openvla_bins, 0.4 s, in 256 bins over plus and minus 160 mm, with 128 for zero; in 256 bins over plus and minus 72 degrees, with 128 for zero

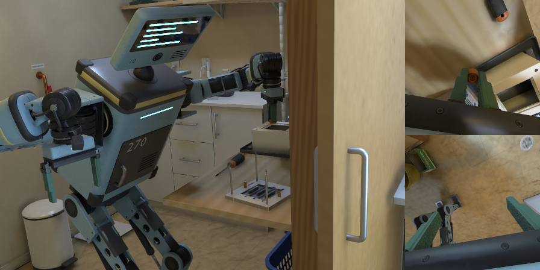R -306 130 1041, 8 96 26, -70 23 -68, 110. L 260 -60 1608, 7 96 27, -20 -25 95, 17. Base. Camera 542, -7 -96 -26

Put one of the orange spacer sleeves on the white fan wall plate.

128 128 128 128 128 128 255 81 156 63 128 148 133 0 128 128 128
